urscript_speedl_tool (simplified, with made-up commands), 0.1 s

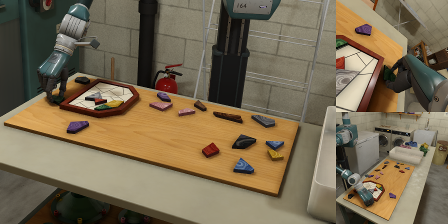R -309 628 1382, 0 100 0, -48 0 -88, 16, tips 15 25 124, 15 70 125, 6 43 69, -10 41 61, -21 40 56. Base. Camera 656, 3 43 90, 100 -7 0

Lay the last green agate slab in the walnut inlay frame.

speedl(in_tool([0.005, -0.004, -0.054, 0.00, 0.00, 0.00]), a=5)
rq_move(250)
set_thumb([0.000, 0.000, 0.000])
set_index([0.000, 0.000, 0.000])
set_middle([0.000, 0.000, 0.000])
set_ring([0.000, 0.000, 0.000])
set_little([0.000, 0.000, 0.000])
set_base([0.000, 0.000, 0.00])
